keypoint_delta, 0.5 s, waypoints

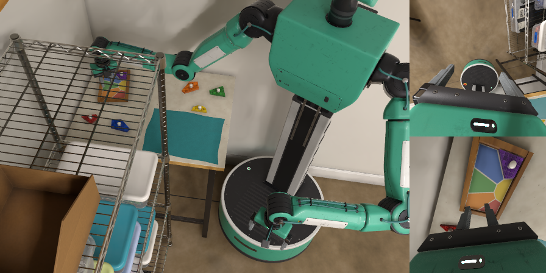R -383 1341 1301, 0 100 0, 87 0 49, 33. L 270 1250 534, 0 100 0, -82 0 57, 110. Base. Camera 1416, 4 80 60, 100 -5 0

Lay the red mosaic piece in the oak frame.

R439517346516500476485500522 L500500500500500500500500500 B500500500
